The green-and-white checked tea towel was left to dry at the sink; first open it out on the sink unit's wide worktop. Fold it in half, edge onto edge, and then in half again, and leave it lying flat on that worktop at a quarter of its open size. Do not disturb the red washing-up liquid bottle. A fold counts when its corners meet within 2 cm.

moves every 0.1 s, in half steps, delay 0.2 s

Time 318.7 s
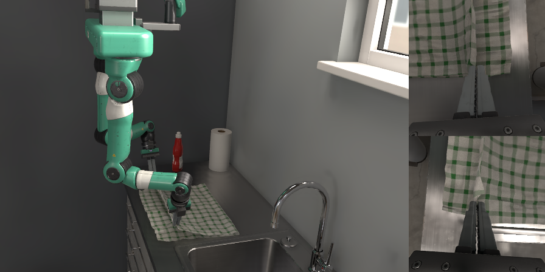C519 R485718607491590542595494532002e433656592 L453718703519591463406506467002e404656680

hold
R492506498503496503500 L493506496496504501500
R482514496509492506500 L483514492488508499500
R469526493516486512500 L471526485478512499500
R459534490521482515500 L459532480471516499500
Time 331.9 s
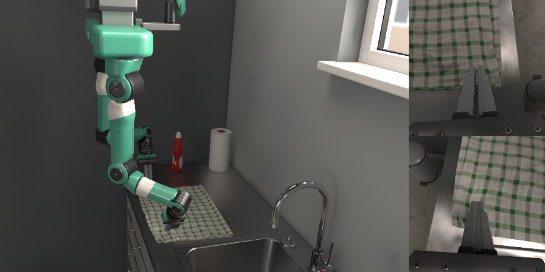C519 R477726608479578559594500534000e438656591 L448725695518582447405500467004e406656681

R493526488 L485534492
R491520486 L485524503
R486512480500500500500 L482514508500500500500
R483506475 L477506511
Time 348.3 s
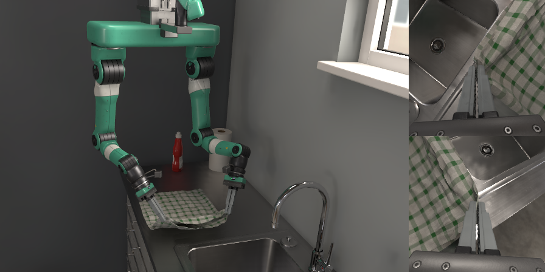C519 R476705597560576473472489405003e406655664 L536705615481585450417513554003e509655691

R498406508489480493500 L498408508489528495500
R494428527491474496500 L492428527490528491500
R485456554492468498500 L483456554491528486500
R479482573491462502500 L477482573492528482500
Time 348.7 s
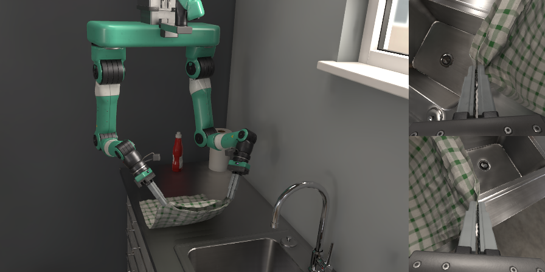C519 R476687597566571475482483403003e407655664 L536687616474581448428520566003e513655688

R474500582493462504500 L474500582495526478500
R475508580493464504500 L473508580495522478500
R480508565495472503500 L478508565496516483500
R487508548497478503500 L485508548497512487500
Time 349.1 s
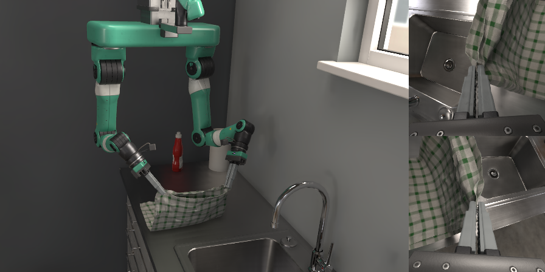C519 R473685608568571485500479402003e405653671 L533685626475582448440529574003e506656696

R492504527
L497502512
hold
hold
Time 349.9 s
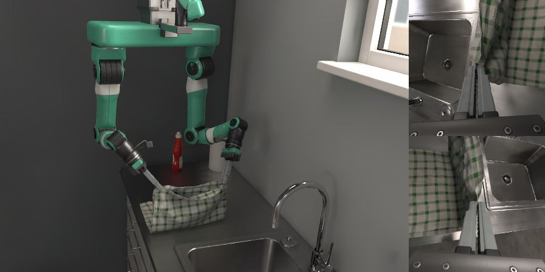C519 R471686616569572492512477403003e404651675 L530686634478582448447535577003e500656700

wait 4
R502498492500502500500 L504498493500498500500
R507494481500504498500 L507494481501496504500
R511488463503510497500 L513486464500494508500
R517480446503514495500 L517480446501490513500
R520474431506518493500 L522474431501486515500
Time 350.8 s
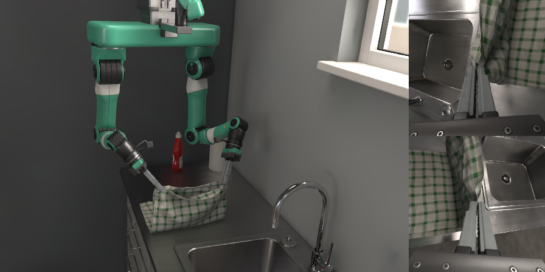C519 R471685613569572491510478403003e405652673 L531685632477582448445533576003e503656698

R525470422506520491500 L525472422500484516500
R526470418506522491500 L526470418498484518500
R526470418504524491500 L526468418498484518500
R523470421504522491500 L522470423498484518500
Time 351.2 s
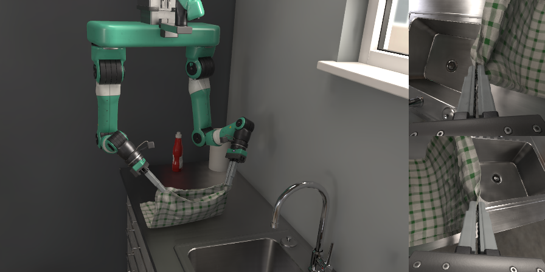C519 R476680600571569485497482402003e409655663 L536680618473580446435527571003e512655690

R520474431504520493500 L520474431496486516500
R513482452 L513482452
R507492479500506498500 L507492479499496504500
R494506515498496501500 L496506516501504496500
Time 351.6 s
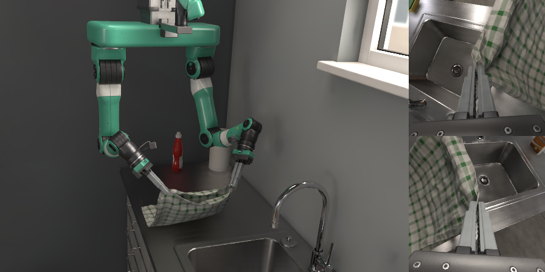C519 R479677590572567479487484402003e413656654 L538676608471577443428522566003e519652682

R483520545497486505500 L485520546500512490500
R474532574494478509500 L474532574500520482500
R468540591493472511500 L469540589501524478500
R466546599493470511500 L466546599501526478500
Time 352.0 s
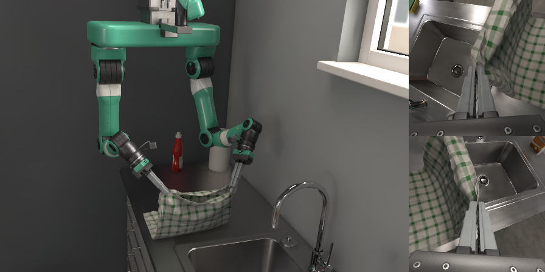C519 R477679595571568482492482402003e411656658 L537678613472578444433525570003e516654686

R466550599493468511500 L466550599503528480500
R467558595492466508500 L467558595504528482500
R470564592492464508500 L470566592506528485500
R471572586492462506500 L471574588507528489500
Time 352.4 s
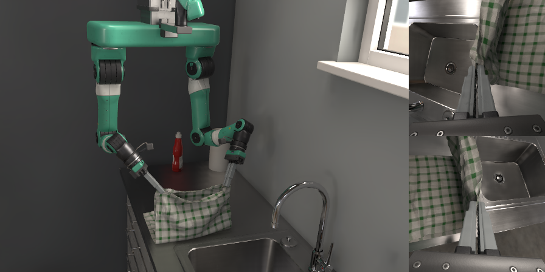C519 R472687611570571491511477403003e407653671 L531687629473582449448532579003e505656696

R474578584493462504500 L474578584508528492500
R474582582493460503500 L474580582508528492500
R472582582491460502500 L474580582508526492500
R472582582491460502500 L474582582508526492500
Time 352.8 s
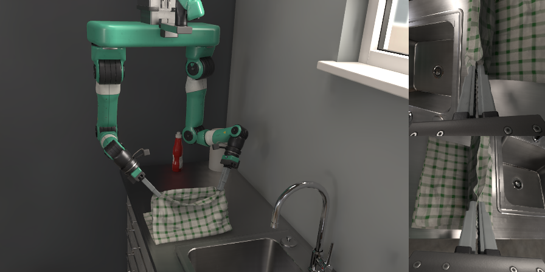C519 R467699625568573503532474409003e405650679 L527699643470585456462532587003e496656702

R472580582491460502500 L475582580508526492500
R476576576491462502500 L478578577508526492500
R477570571491466502500 L479570571508524492500
R481556555493474503500 L483554556506518493500
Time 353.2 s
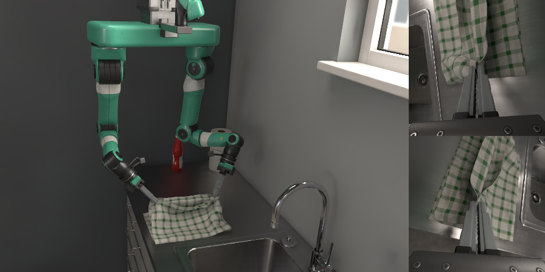C519 R463713638566574514551470420003e405648683 L523713656468588464477530593003e489655705

R484540539496480501500 L486538540505512495500
R491522522 L493522523503508497500
hold
hold
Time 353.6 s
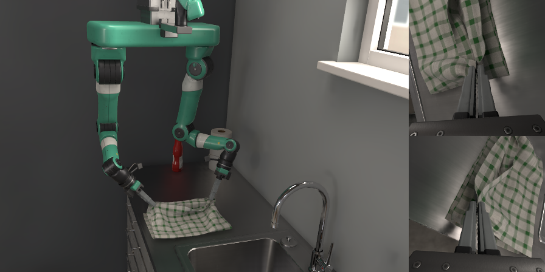C519 R460721646564574520561468428003e404647684 L520720664468590469486528595003e486654705

hold
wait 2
R500502500498498501500 L500502502500502500500
R498504500494494501500 L500504502500504500500
R498510501488488499500 L499508506500508500500
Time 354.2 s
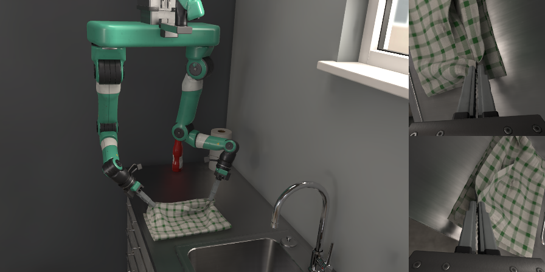C519 R460721646563575521562467428003e404647684 L520721665468590470487527595003e486654705

R495514503484484498500 L496512507500512500500
R495520505478478497500 L494518509500518502500
R493522504476474496500 L491522510500522502500
R493524504476474496500 L491524510500522502500
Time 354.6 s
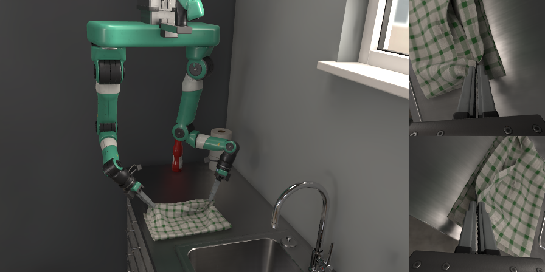C519 R460723646563575520566463435003e403647684 L519722665466590471491528596003e487655705

R493526504478476497500 L491524510500520502500
R493524503482482498500 L494524509500514500500
R495522503486486499500 L496522507500510500500
R498518501 L497518503
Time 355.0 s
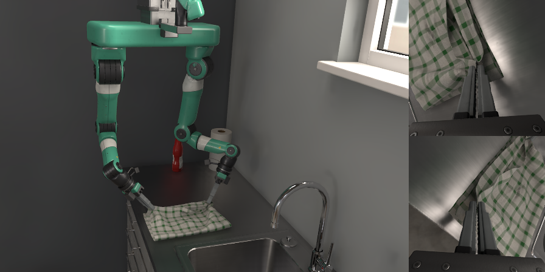C519 R459727647562577519573453450003e403648684 L518726667462589475502528596003e489655704

R498514500 L500512502
L500508500
R498502500500500500510 L500504500500500500510
R500500500500500500507 L500502500500500500507
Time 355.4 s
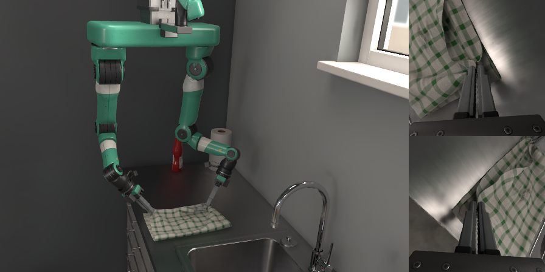C519 R458730648561577518575451456003e403648683 L518729668461589476505528596003e490655704

R500498500500500500515 L500500500500500500515
R500496500 L500498500
R500496500500500500507 L500498500500500500507
R500496500 L500498500
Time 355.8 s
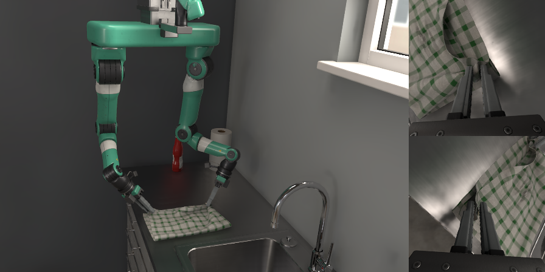C519 R458730647561577518575451456018e403648683 L518729668461589476505528596013e490655704

R500496500 L500498500
hold
hold
hold
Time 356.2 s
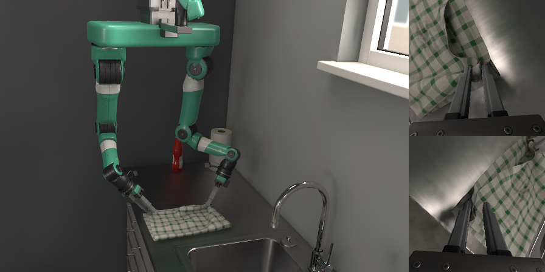C519 R458729647561577518575451456020e403648683 L518729668461589476505528596020e490655704

R500498500 L500498500
R496494499502502500500 L501494502
R494490499503504503500 L503490503
R490484498505506503500 L507484506
R486476497507508504500 L509478506
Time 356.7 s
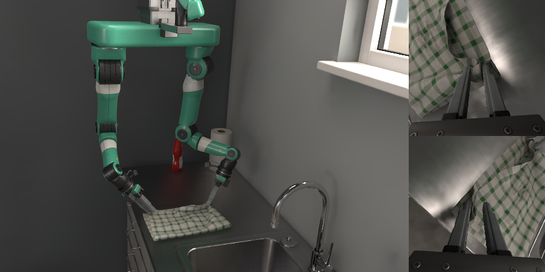C519 R458728647561577518575451455020e404648684 L518728668461589476505528596020e489655704

R482468496509512506500 L513470507500498500500
R482462496511514507500 L514464510500496498500
R482458498512516511500 L514458511499488496500
R485454503514516511500 L511454515499482494500
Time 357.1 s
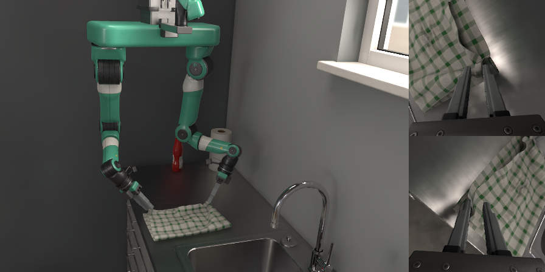C519 R455723647560578518573456448020e408646687 L520724669462589476504528596020e489655703

R490450508513518513500 L507448516499474494500
R493448511511518515500 L507446516500468492500
R497452512509516514500 L505450514500466492500
R500458510507514512500 L503456513500470492500
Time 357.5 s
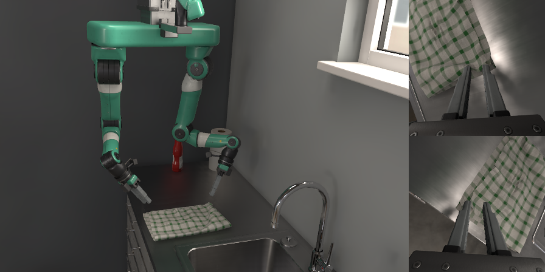C519 R453715648555581518571466438020e405644691 L522715672469590471493528596020e484654703

R501468506506512510500 L502466509499476494500
R501476506505508505500 L503476507501484496500
R501486504503506503500 L501488504500490498500
R501494502
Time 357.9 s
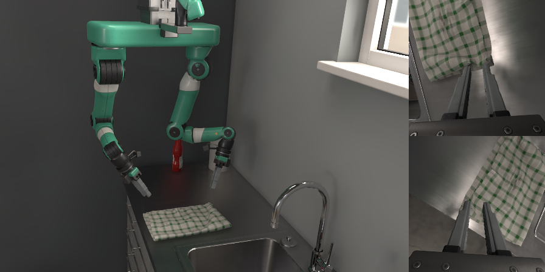C519 R453709649551584517568473432020e395642690 L522709673478592467479529593020e478652702

hold
R500500500500500500500
hold
hold
L500498500500498500500
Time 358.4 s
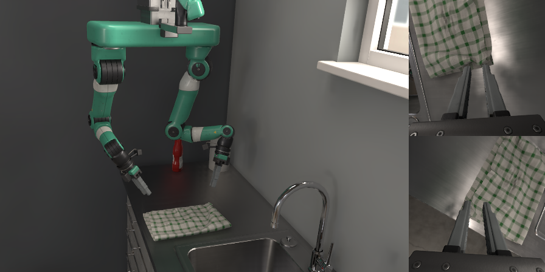C519 R453708649551584517568473431020e394642690 L522708674478592466478529593020e477652702

R498498500500502502513 L501498502500496500513
R496498501501504504500 L503496507500492498500
R493496503501506504530 L504496509500488498526
R490494506503508507500 L507494514500484498500
R488494505503510507520 L511494515501480496512
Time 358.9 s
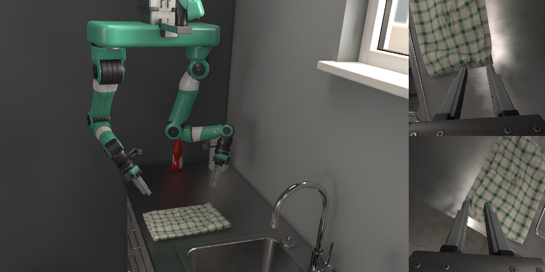C519 R452708649550585517567475430038e393641690 L522708674480592466474529592047e476652701

R486492507504512507500 L510492517501478496500
R486492507504512507500 L510492517501476496500
R486492507503510507500 L510494517500478498500
R488494505503508507522 L509494514500482498521
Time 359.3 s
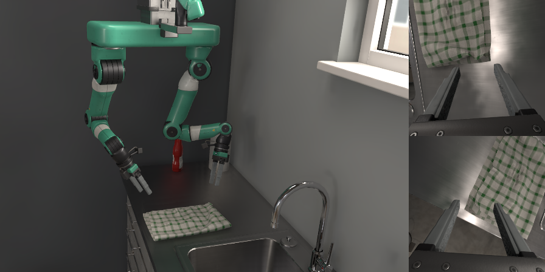C519 R450707650547587515563479425058e390640691 L524707677486592464464529589059e474651698

R493496504501506504500 L505496512500486498500
R495498503501504504500 L504498507
hold
hold
